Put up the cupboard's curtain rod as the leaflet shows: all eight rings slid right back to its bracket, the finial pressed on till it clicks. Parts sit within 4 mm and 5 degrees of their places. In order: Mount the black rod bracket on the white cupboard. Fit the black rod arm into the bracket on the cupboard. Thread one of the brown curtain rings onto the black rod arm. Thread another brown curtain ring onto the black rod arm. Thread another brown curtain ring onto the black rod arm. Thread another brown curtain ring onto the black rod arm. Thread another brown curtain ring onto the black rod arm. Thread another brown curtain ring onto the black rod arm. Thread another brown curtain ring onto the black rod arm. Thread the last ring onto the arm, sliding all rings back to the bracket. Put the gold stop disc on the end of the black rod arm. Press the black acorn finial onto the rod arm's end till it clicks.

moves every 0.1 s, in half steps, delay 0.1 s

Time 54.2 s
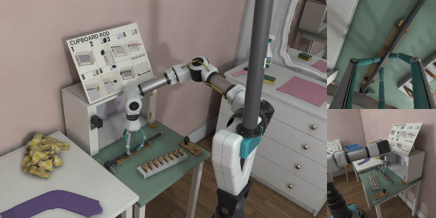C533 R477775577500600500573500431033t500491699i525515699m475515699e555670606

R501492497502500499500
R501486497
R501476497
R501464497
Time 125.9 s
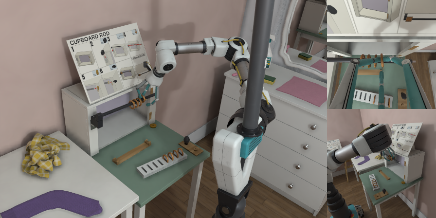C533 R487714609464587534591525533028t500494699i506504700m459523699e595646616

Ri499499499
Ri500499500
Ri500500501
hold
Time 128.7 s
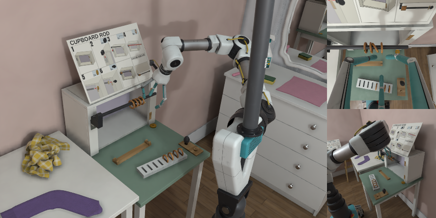C533 R497709598468590530593523530058t500478700i519511700m446531700e599643615

R542594426481508482500
R537606429479508483500
R534610429479508483500e471542510
R534610429481508482500e471538510
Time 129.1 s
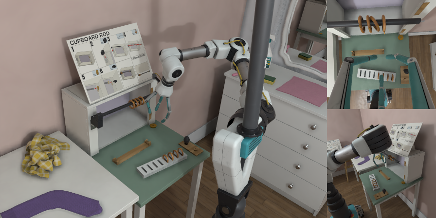C533 R504724586478595521596517524058t500478700i519511700m446531700e596647616

R534610429481508482500
R534610432481508482500
R535610433481508482500
R534608439482508483500
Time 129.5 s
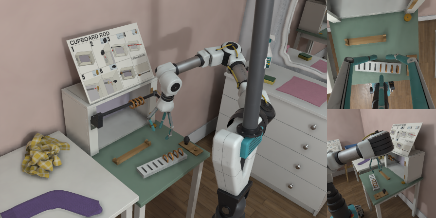C533 R510742575488599512598510518058t500478700i519511700m446531700e590653617

R532604447482508483500e469558504
R527596458483508482500e478556507
R520568472e486542505
R512538485493502493500e498522504
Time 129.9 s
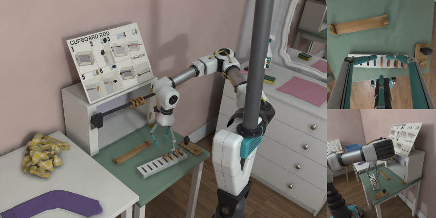C533 R516759567498600503599502513058t500478700i519511700m446531700e584661618

Re504508502
hold
hold
hold
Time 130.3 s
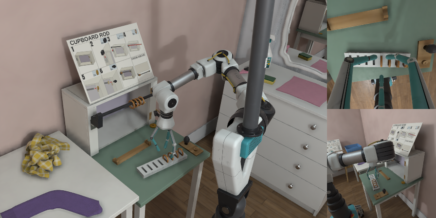C533 R517762566500600500599500513058t500478700i519511700m446531700e583664618

Rt500503501i496498501
Ri497498501
Rt500504501i496498501
Rt500505500i495497500
Rt500506500i494497500
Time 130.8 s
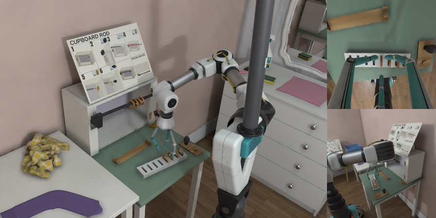C533 R517762566500600500599500513054t500481701i516509701m446531700e583664618

Rt500507499i494496499
Rt500507499i494496499
Rt500506499
hold
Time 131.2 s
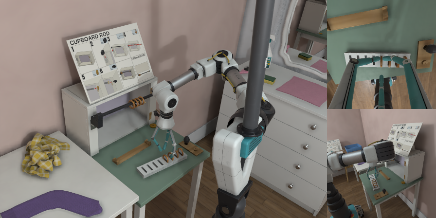C533 R517762566500600500599500513042t500490700i508505700m446531700e583664618

hold
R497516499
R496534501500502500500
R496548501
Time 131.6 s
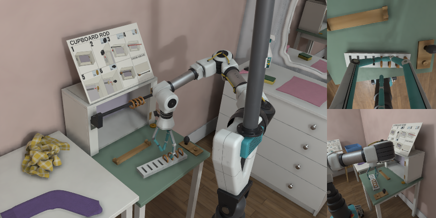C533 R517763566500600500599500513038t500493700i506503700m446531700e583664618

R497550499
R502540496
R506526494
hold
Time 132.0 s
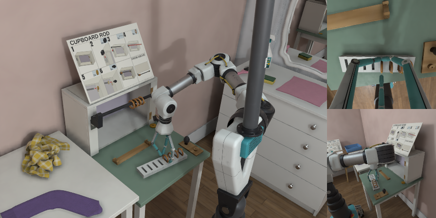C533 R516771566500600500599500512038t500493700i506503700m446531700e582668618

R501504494
hold
hold
R501498497
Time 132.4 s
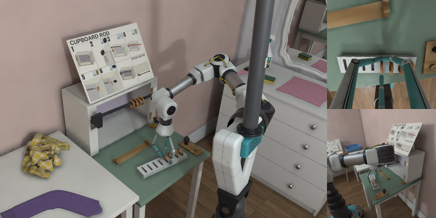C533 R517772566500600500599500512038t500493700i506503700m446531700e581669618

hold
Rm509495501
hold
Rm508495500
Rm505497499
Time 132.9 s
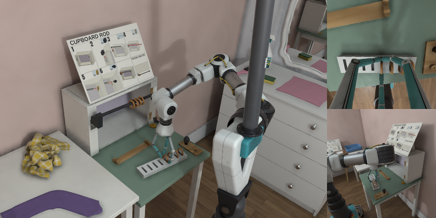C533 R517772566500600500599500512032t500493700i506503700m454527701e581669618

hold
Ri498500499m505498499
R501498497t500501499m506497499
Ri497500498m507496499
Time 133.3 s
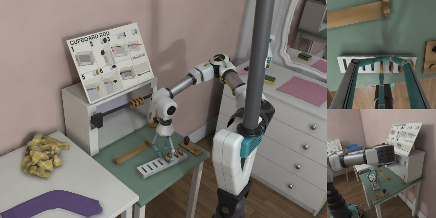C533 R517772566500600500599500512031t500493700i506503700m456526699e581669618

Rt500502499i496500499m507495500
Rt500503499i495500498m507495500
Ri495500499
hold
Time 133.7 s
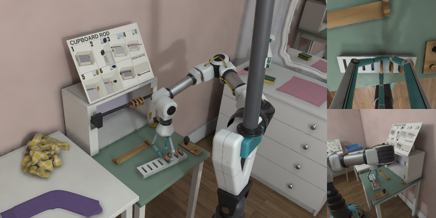C533 R517772566500600500599500512030t500493699i506503699m456525699e581669618

hold
R501478497500498500500
R500456500
R501420502505496504500
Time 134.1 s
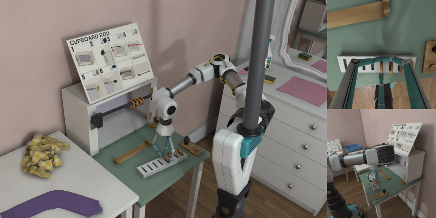C533 R517771566500600500599500512030t500493699i506504699m456525700e581669618

R502396511508496509500e537448501
R503388534512494514500e560440503
R505396564513494515500e581450506
R506408595514494514500
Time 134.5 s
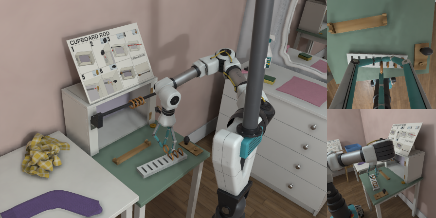C533 R516756569495600504599505515030t500493699i506504699m456525700e586662618

R507418614514496514500
R506424624514496514500
R506426626516494516500
R506426626516494516500
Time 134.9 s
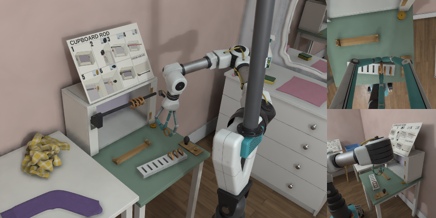C533 R517743587486598511598512518030t500493699i506504699m456525700e602657620

R506426626517494515500
R506426626517496515500
R504426628517496515500e577502492
R504428628517496515500
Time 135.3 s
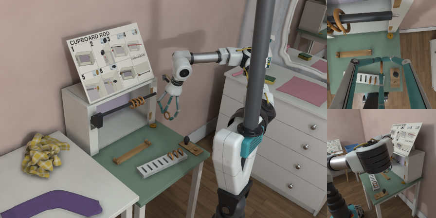C533 R517732608477596519596518522030t500493699i506504699m456525700e617658619

R501430623517494515500
R490438610517494515500
R474446594517496515500
R455458573517496515500
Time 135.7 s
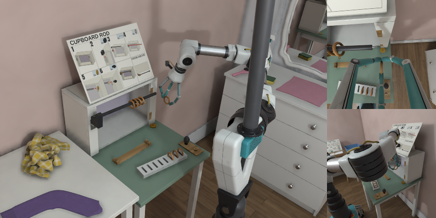C533 R516721628469591526593524527030t500493699i506504699m456525700e626658618

R442468554516496513500
R452480532512496511500
hold
hold
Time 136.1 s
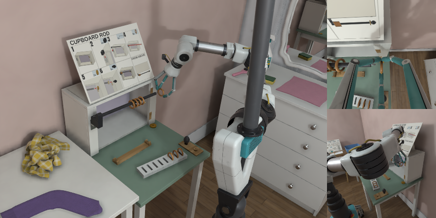C533 R507716637462587532591528531030t500493699i506504699m456525700e623658619

hold
hold
hold
R490496485498500501500
R477496472498498501500e481490501
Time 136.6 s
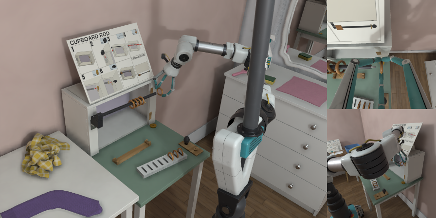C533 R507716638461586532590529531030t500493699i506504699m456525700e623658619

R458494451498498501500
R440494436
R425494418
R414494408e406468496
